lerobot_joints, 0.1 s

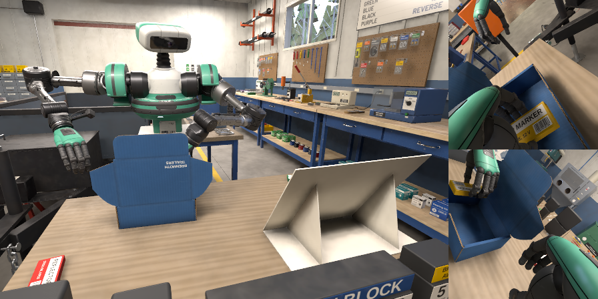R joints 34 97 -45 127 86 -28 0, 426 -280 967, 13 9 -99, 83 54 16, 39, tips 15 20 124, 21 74 125, 4 74 125, -13 74 122, -28 77 109. L joints 61 33 -63 93 87 -69 -41, 466 13 920, -1 0 -100, -1 100 0, 40, tips 15 -18 124, 21 -73 126, 4 -73 126, -12 -73 121, -27 -70 109. Torso joints 292. Base. Camera 1259 -1 1252, -93 22 -29, 23 97 0
{"right_j1.pos": 33.6, "right_j2.pos": 97.0, "right_j3.pos": -44.7, "right_j4.pos": 126.8, "right_j5.pos": 86.0, "right_j6.pos": -28.0, "right_j7.pos": 0.2, "right_grip.pos": 41, "right_thumb_x.pos": 14.7, "right_thumb_y.pos": 19.6, "right_thumb_z.pos": 124.5, "right_index_x.pos": 20.6, "right_index_y.pos": 73.9, "right_index_z.pos": 124.9, "right_middle_x.pos": 4.1, "right_middle_y.pos": 74.0, "right_middle_z.pos": 125.1, "right_ring_x.pos": -12.6, "right_ring_y.pos": 74.3, "right_ring_z.pos": 122.0, "right_little_x.pos": -27.9, "right_little_y.pos": 76.8, "right_little_z.pos": 109.1, "left_j1.pos": 61.4, "left_j2.pos": 33.0, "left_j3.pos": -63.0, "left_j4.pos": 92.8, "left_j5.pos": 86.9, "left_j6.pos": -69.0, "left_j7.pos": -40.6, "left_grip.pos": 42, "left_thumb_x.pos": 14.5, "left_thumb_y.pos": -17.9, "left_thumb_z.pos": 124.4, "left_index_x.pos": 21.3, "left_index_y.pos": -72.7, "left_index_z.pos": 125.5, "left_middle_x.pos": 3.8, "left_middle_y.pos": -73.0, "left_middle_z.pos": 125.5, "left_ring_x.pos": -12.2, "left_ring_y.pos": -72.5, "left_ring_z.pos": 121.5, "left_little_x.pos": -27.2, "left_little_y.pos": -69.8, "left_little_z.pos": 108.9, "t1.pos": 291.8, "forward.pos": 0.0, "left.pos": 0.0, "turn_left.pos": 0.0}

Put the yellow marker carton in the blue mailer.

{"right_j1.pos": 33.6, "right_j2.pos": 97.0, "right_j3.pos": -44.8, "right_j4.pos": 126.9, "right_j5.pos": 86.0, "right_j6.pos": -28.0, "right_j7.pos": 0.3, "right_grip.pos": 41, "right_thumb_x.pos": 14.8, "right_thumb_y.pos": 19.9, "right_thumb_z.pos": 124.5, "right_index_x.pos": 20.6, "right_index_y.pos": 73.5, "right_index_z.pos": 124.9, "right_middle_x.pos": 4.1, "right_middle_y.pos": 73.6, "right_middle_z.pos": 125.1, "right_ring_x.pos": -12.5, "right_ring_y.pos": 74.4, "right_ring_z.pos": 121.9, "right_little_x.pos": -27.9, "right_little_y.pos": 76.4, "right_little_z.pos": 109.1, "left_j1.pos": 60.0, "left_j2.pos": 29.2, "left_j3.pos": -63.9, "left_j4.pos": 85.2, "left_j5.pos": 85.8, "left_j6.pos": -66.6, "left_j7.pos": -45.5, "left_grip.pos": 26, "left_thumb_x.pos": 14.8, "left_thumb_y.pos": -31.8, "left_thumb_z.pos": 122.3, "left_index_x.pos": 21.1, "left_index_y.pos": -65.8, "left_index_z.pos": 124.4, "left_middle_x.pos": 3.8, "left_middle_y.pos": -70.1, "left_middle_z.pos": 124.8, "left_ring_x.pos": -11.8, "left_ring_y.pos": -69.7, "left_ring_z.pos": 120.8, "left_little_x.pos": -27.2, "left_little_y.pos": -70.1, "left_little_z.pos": 108.9, "t1.pos": 291.8, "forward.pos": 0.0, "left.pos": 0.0, "turn_left.pos": 0.0}
